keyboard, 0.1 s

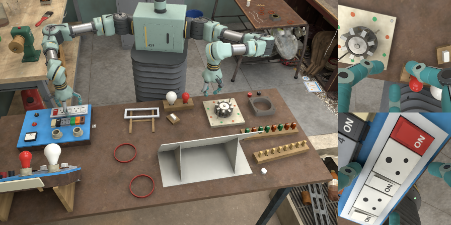R -531 1038 998, 0 100 -1, -16 1 99, 103, tips 0 -60 147, 52 29 146, -52 30 147. L 206 897 982, 1 100 2, -64 2 -77, 36, tips 0 26 147, 23 -13 147, -23 -13 147. Base. Camera 1903, 0 73 68, 100 -1 0

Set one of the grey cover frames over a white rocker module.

R> a1 r1 w1 x1 index -1 0 -1 middle 1 -1 0 L> x1
